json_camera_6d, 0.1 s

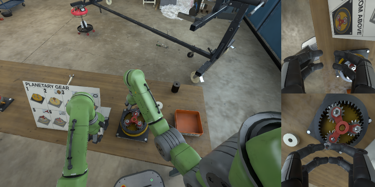R -28 84 759, 0 60 80, -90 35 -26, 12, tips 19 -15 131, 18 13 131, -18 7 128, -18 -7 128. L -201 193 626, 0 61 80, 30 -76 58, 25, tips 18 20 131, 18 -20 131, -18 -19 131, -18 19 130. Base. Head -13 53. Camera 755, 0 -61 -80
{"right": {"position": [-0.028, 0.084, 0.759], "rotation": [0.435, 0.719, -0.541, -0.900, 0.350, -0.258], "gripper": 0.012, "thumb": [0.019, -0.015, 0.131], "index": [0.018, 0.013, 0.131], "middle": [-0.018, 0.007, 0.128], "ring": [-0.018, -0.007, 0.128]}, "left": {"position": [-0.201, 0.193, 0.626], "rotation": [-0.955, -0.235, 0.182, 0.297, -0.760, 0.578], "gripper": 0.025, "thumb": [0.018, 0.020, 0.131], "index": [0.018, -0.020, 0.131], "middle": [-0.018, -0.019, 0.131], "ring": [-0.018, 0.019, 0.130]}, "base": [0.000, 0.000, 0.000], "head": [-0.230, 0.920]}

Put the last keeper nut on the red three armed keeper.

{"right": {"position": [-0.040, 0.098, 0.758], "rotation": [0.396, 0.730, -0.557, -0.918, 0.312, -0.243], "gripper": 0.000, "thumb": [0.019, -0.010, 0.129], "index": [0.018, 0.005, 0.127], "middle": [-0.018, 0.006, 0.127], "ring": [-0.018, -0.006, 0.127]}, "left": {"position": [-0.200, 0.193, 0.626], "rotation": [-0.955, -0.236, 0.181, 0.297, -0.759, 0.579], "gripper": 0.025, "thumb": [0.018, 0.021, 0.131], "index": [0.018, -0.020, 0.131], "middle": [-0.018, -0.020, 0.131], "ring": [-0.018, 0.019, 0.130]}, "base": [0.000, 0.000, 0.000], "head": [-0.230, 0.919]}
